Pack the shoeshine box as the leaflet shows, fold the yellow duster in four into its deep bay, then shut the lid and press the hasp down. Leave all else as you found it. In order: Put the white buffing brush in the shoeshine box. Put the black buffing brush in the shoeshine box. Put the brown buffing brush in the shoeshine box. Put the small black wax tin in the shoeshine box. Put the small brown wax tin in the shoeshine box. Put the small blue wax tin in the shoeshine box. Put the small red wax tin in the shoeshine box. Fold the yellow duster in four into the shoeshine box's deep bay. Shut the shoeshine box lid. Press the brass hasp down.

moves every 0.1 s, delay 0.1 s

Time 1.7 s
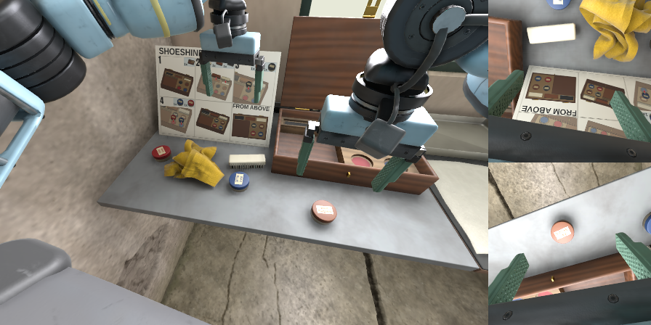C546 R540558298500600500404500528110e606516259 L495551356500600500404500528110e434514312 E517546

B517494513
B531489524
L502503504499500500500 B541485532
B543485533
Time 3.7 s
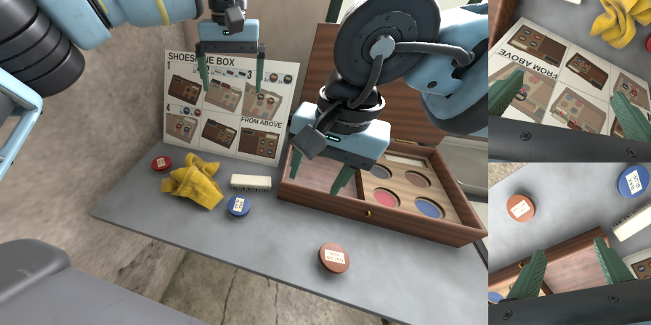C546 R530563300500600500416500554061e599516264 L495546356500600500400500502110e435512311 E517546

R483508508501519500500 L500490500500482500500
R483507509500519500500e482496508 L500490500500482500500
R482507510500519500500 L500490500500482501500e504491496
R483507511501519500500 L500489500500483501500
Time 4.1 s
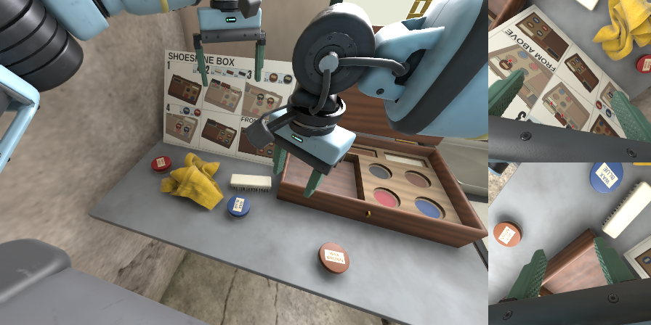C546 R523566303501600500435500576061e592515268 L495541356500600500403500474110e436509310 E517546

R484507512501518501500 L500489499500484500500
R484507514500519500500 L500491500500488500500
R484506516500519500500 L500493500500492500500
R484506517500518500500 L500496500500496500500
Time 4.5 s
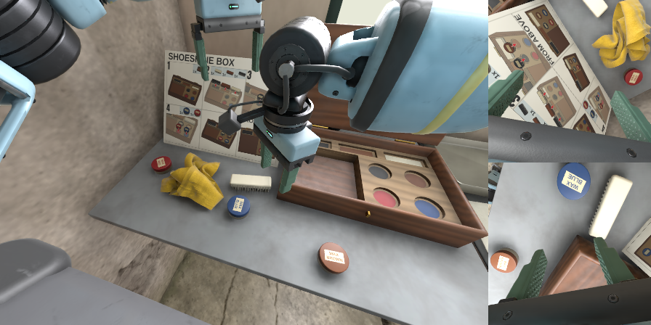C546 R515570309501600500459500591061e584515271 L495537356500600500411500454110e438506309 E517546

R485507518500519501500
R486508519500519501500
R487510519500518500500
R488513518501518500500
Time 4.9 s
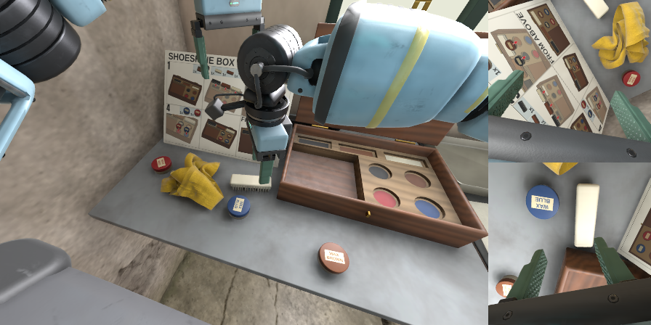C546 R509573317500600500487500599061e575517275 L495536356500600500412500452110e439506309 E517546

R491517516501517500500
R495520510500512500500
R498519504500506500500
R500512501
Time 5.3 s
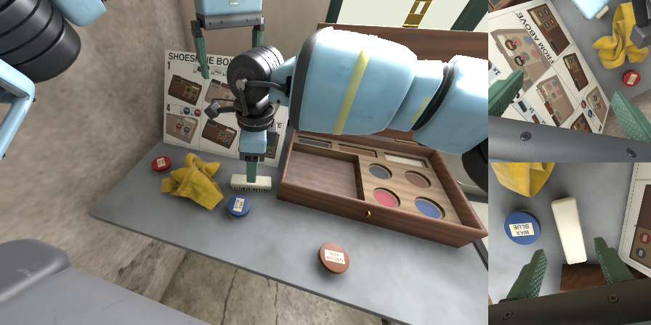C546 R505579323500600500508500600061e568522277 L495536356500600500412500452110e439506309 E517546

hold
hold
hold
R499506500
R499513501
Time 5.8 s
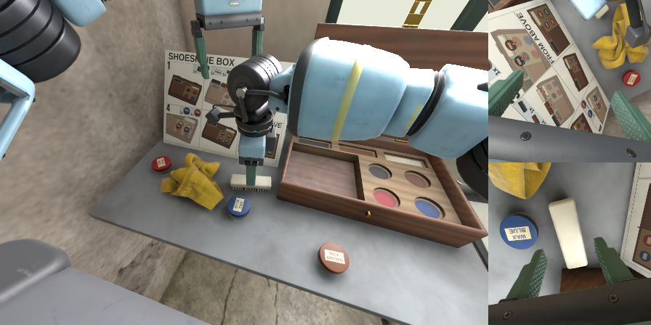C546 R505582323500600500509500600061e567523277 L495536356500600500412500452110e439506309 E517546

R499518501
R500520501
R500518500
R499513500
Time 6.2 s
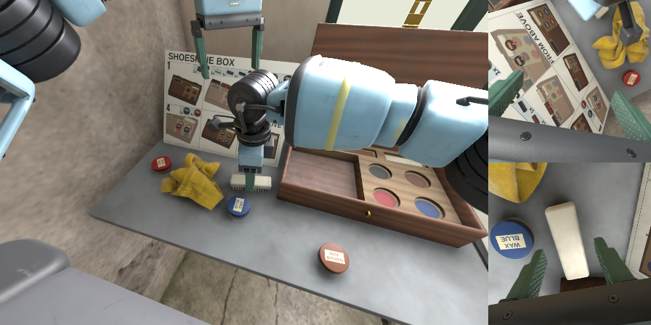C546 R505590323500600500509500600061e567527278 L495536356500600500412500452110e439506309 E517546

R499507500e499501500
R500502500e501498499
Re501497499
R501500500500500500460
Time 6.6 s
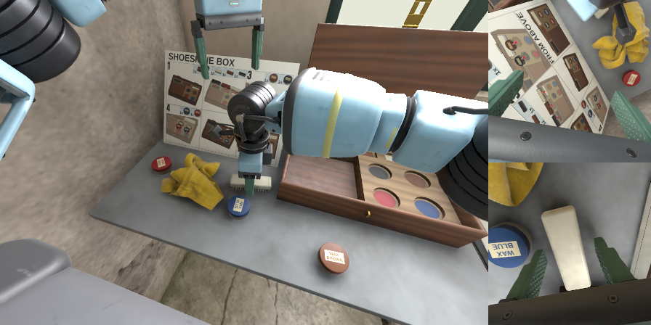C546 R505593323500600500509500600061e567528278 L495536356500600500412500452110e439506309 E517546

R500500500500500500460
R500500500500500500460
R500500500500500500464
hold
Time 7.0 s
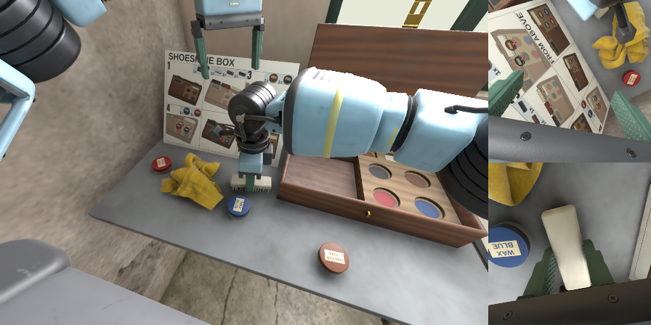C546 R505593323500600500509500600035e567528278 L495537356500600500412500452110e439506309 E517546

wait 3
R500492500
R500482500
R503471500501500500500
R509465499
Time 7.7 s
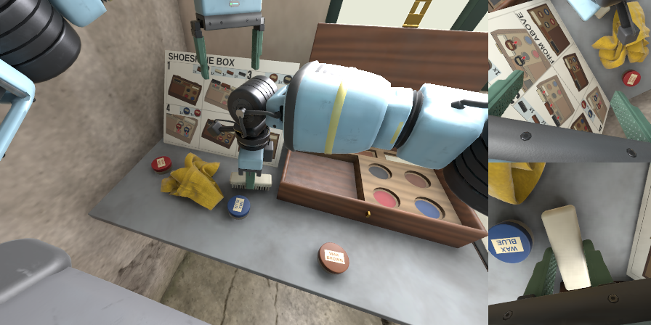C546 R505590323500600500509500600034e567526278 L495537356500600500412500452110e439506309 E517546

R521463497502501498500
R534467496504502497500
R543474497505502497500
R549482498504501497500
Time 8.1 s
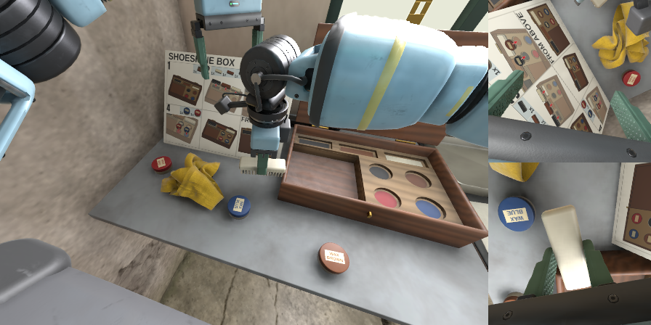C546 R511576322501600503510496599034e575517274 L495537356500600500412500452110e439506309 E517546

R551488499503501498500
R551492500502502498500e537493481
R551494502502502499500
R551495503502502499500
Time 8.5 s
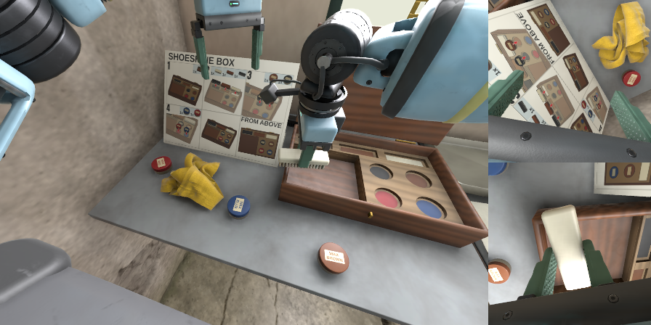C546 R536568322506599510513490599034e592513267 L495537356500600500412500452110e439506309 E517546

R552497504501502499500
R551498505501503499500
R551499507501503500500
R550499508500502500500e519503485
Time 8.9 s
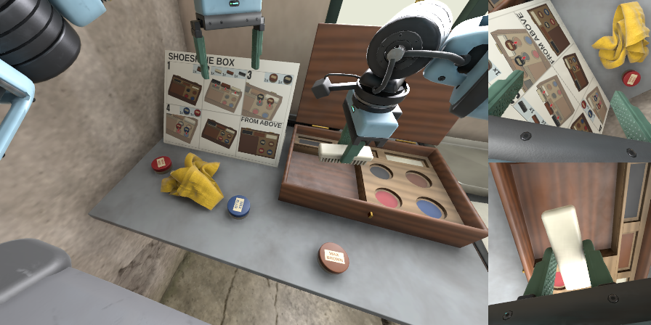C546 R558567324507599512516487598034e605514259 L495536356500600500412500452110e439506309 E517546

R551499510500503500500e516502486
R550499511500503501500
R550500512499503501500
R549502513498504501500
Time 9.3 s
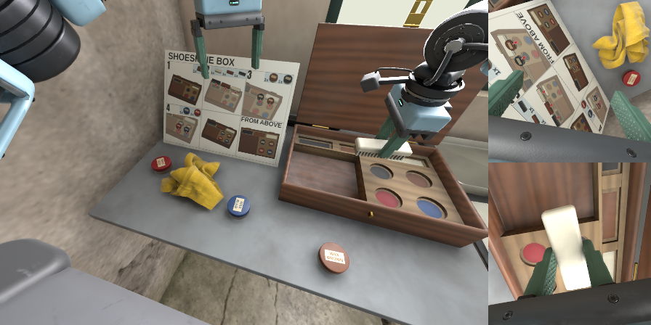C546 R578566327507599512520487597034e613516253 L495536356500600500412500452110e439506309 E517546

R548503516498504502500
R546504518498504502500
R542509518498504502500
R536514517498504501500
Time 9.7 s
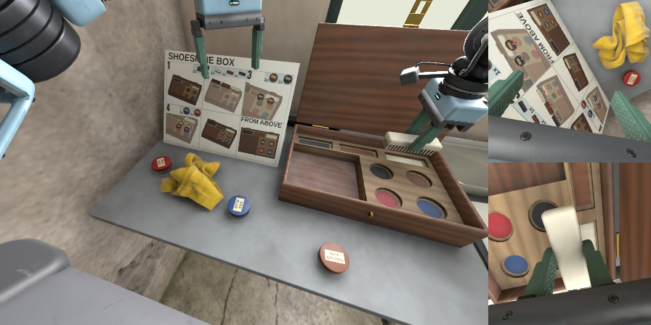C546 R599567334504600509525491596034e613520254 L495536356500600500412500452110e439506309 E517546

R522517512499503500500
R509517506
R502510502500500500500
R500503501
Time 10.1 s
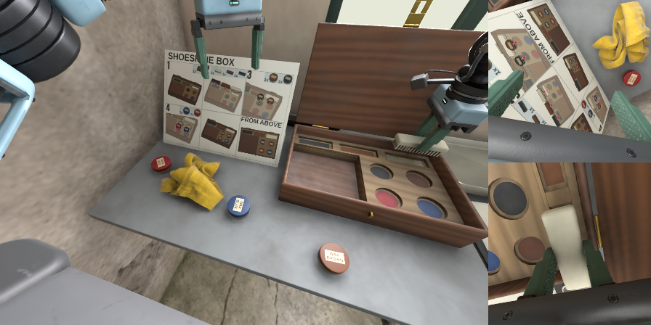C546 R613574340502600506530494595034e609525259 L495536356500600500412500452110e439506309 E517546

hold
R499500500
R499501500
R500506499
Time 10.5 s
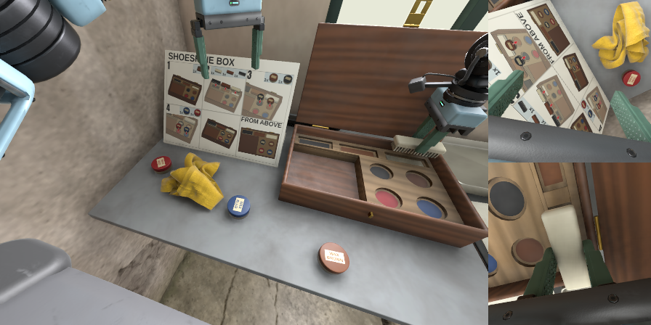C546 R613575340502600506530494595034e609526260 L495536356500600500412500452110e439506309 E517546

R501512498500500499500
R501514499
R500513500
R500510500
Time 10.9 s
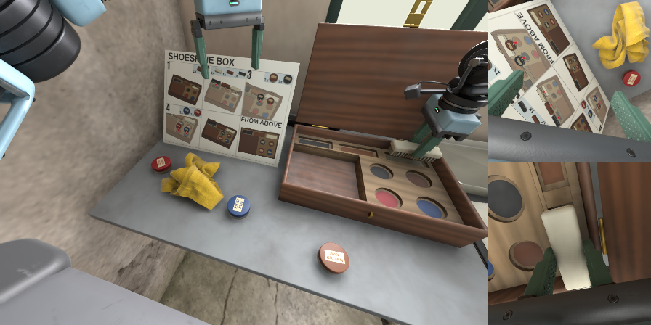C546 R613579340503600506530494595034e610527259 L495536356500600500412500452110e439506309 E517546

R500508500
R500508500
R500507499
R500504499
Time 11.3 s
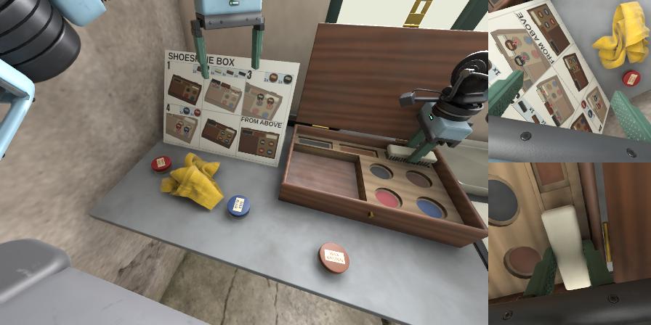C546 R613583340503600506530493595034e610529259 L495536356500600500412500452110e439506309 E517546

hold
hold
R500500500499500500510
R500500500499500500504
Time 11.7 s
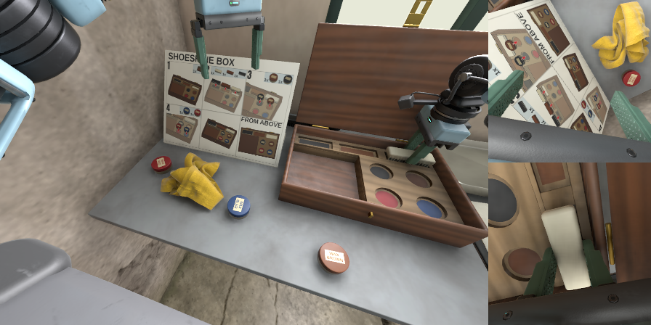C546 R613584339503600506530494595034e611530259 L495536356500600500412500452110e439506309 E517546

R500500500500500500500
R500500500
hold
hold
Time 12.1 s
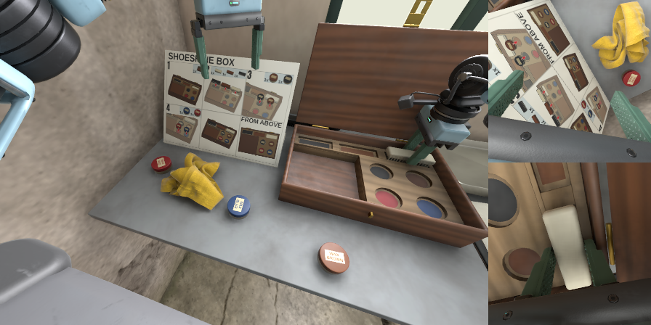C546 R613584339503600505530494595038e610530259 L495536356500600500412500452110e439506309 E517546

R500493500
R499485499
R498477495
R497474489
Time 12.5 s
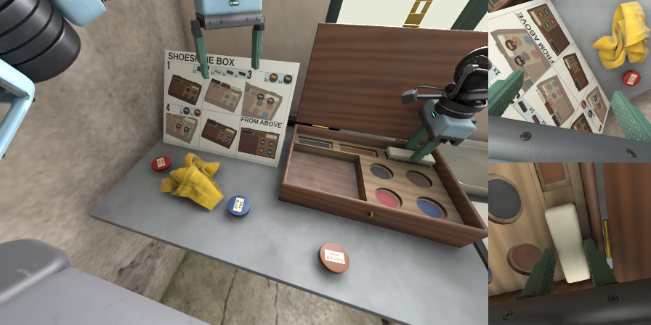C546 R612580339503600505530494595038e610528259 L495536356500600500412500452110e439506309 E517546

R493475476e518480478
R490479466e525482468
R489481463
R490481466
